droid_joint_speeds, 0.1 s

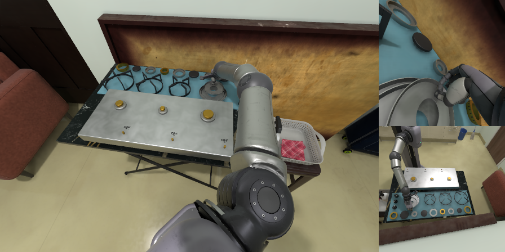R joints 103 57 27 45 -70 -21 35, 556 -601 732, 9 -8 -99, 74 -66 12, 0, tips 14 35 91, 15 47 92, 6 37 62, -8 34 55. Torso joints 632. Base. Head -40 55. Camera 106 -49 1294, 44 -37 -82, -64 -77 0

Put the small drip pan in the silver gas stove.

[0.01, 0.00, -0.01, 0.01, -0.01, 0.00, 0.01, 0.99, 0.014, 0.061, -0.050, 0.018, -0.058, -0.055, 0.000, 0.000, -0.016, 0.000, 0.000, 0.000, 0.000, 0.000, 0.000, 0.00, 0.00, 0.00]
